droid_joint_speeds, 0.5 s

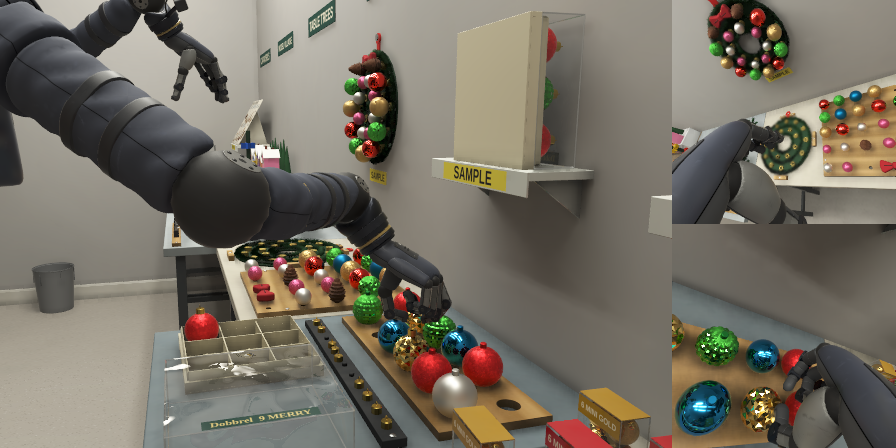R joints 32 53 -44 92 22 -80 85, 551 -436 70, 0 0 -100, 59 -80 0, 7, tips 17 31 106, 18 63 108, 6 44 74, -10 40 66, -21 39 60. L joints 92 42 -64 106 66 -97 57, 559 170 428, 0 0 -100, -100 0 0, 96, tips 15 12 123, 21 -106 124, 4 -106 125, -13 -107 122, -28 -104 102. Torso joints 762. Base. Camera -111 -965 377, 68 72 -18, 73 -69 0

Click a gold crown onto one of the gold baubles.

[0.00, 0.00, 0.00, 0.00, 0.00, 0.00, 0.00, 1.00, 0.000, 0.010, 0.000, 0.002, -0.020, 0.001, 0.000, 0.000, 0.000, 0.000, 0.000, 0.000, 0.000, 0.000, 0.000, 0.00, 0.00, 0.00, 0.00, 0.00, 0.00, 0.00, 0.00, 0.000, 0.000, 0.000, 0.000, 0.000, 0.000, 0.000, 0.000, 0.000, 0.000, 0.000, 0.000, 0.000, 0.000, 0.000, 0.000, 0.000, 0.000, 0.000]
